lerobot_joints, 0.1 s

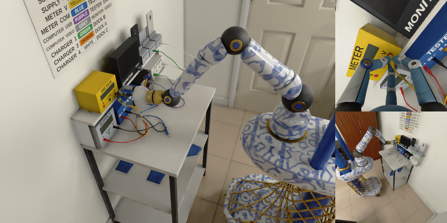R joints -8 44 12 100 26 -46 156, 762 141 1008, 98 -1 -21, -21 -1 -98, 3, tips 0 -9 145, 9 7 146, -7 5 146. Torso joints 516. Base. Camera 181 912 1749, 31 -67 -67, -92 -38 -4
{"j1.pos": -8.4, "j2.pos": 43.9, "j3.pos": 11.8, "j4.pos": 99.9, "j5.pos": 26.1, "j6.pos": -46.3, "j7.pos": 155.8, "grip.pos": 2, "thumb_x.pos": 0.0, "thumb_y.pos": -8.7, "thumb_z.pos": 145.0, "index_x.pos": 8.6, "index_y.pos": 6.7, "index_z.pos": 146.5, "middle_x.pos": -7.1, "middle_y.pos": 5.1, "middle_z.pos": 145.5, "t1.pos": 515.6, "forward.pos": 0.0, "left.pos": 0.0, "turn_left.pos": 0.0}

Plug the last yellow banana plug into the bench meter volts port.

{"j1.pos": -8.3, "j2.pos": 45.1, "j3.pos": 11.6, "j4.pos": 97.5, "j5.pos": 26.0, "j6.pos": -45.1, "j7.pos": 155.3, "grip.pos": 22, "thumb_x.pos": 0.0, "thumb_y.pos": 16.3, "thumb_z.pos": 129.0, "index_x.pos": -24.4, "index_y.pos": -14.3, "index_z.pos": 117.5, "middle_x.pos": 22.9, "middle_y.pos": -12.9, "middle_z.pos": 118.5, "t1.pos": 515.5, "forward.pos": -0.1, "left.pos": 0.0, "turn_left.pos": 0.0}
